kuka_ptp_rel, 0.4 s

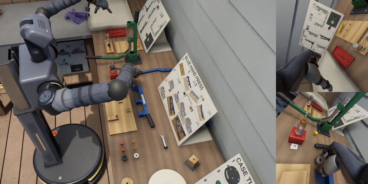R joints 113 23 -125 102 94 -26 20, 522 7 35, 0 0 -100, 52 85 0, 21, tips 15 22 125, 15 72 126, 7 44 74, -10 41 66, -21 39 59. L joints -39 88 60 100 75 -71 -16, 491 574 193, 12 43 -89, -96 26 0, 70, tips 15 12 123, 16 -102 125, 6 -43 75, -10 -40 66, -22 -39 59. Torso joints 611. Base. Camera 217 -1043 1172, 21 62 -75, 95 -31 1

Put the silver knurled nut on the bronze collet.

R: PTP_REL {A1 -1.09, A2 -0.10, A3 -0.03, A4 -0.24, A5 -1.67, A6 0.31, A7 0.94}
R: GRIP(0.4)
R: SET_thumb({thumb_x 0.2, thumb_y 4.8, thumb_z -1.0})
R: SET_index({index_x 0.1, index_y -6.5, index_z -0.8})
R: SET_middle({middle_x 0.0, middle_y 0.0, middle_z -1.1})
L: PTP_REL {A1 -0.07, A2 0.02, A3 -0.08, A4 0.01, A5 -0.04, A6 0.12, A7 0.07}
L: GRIP(70.2)
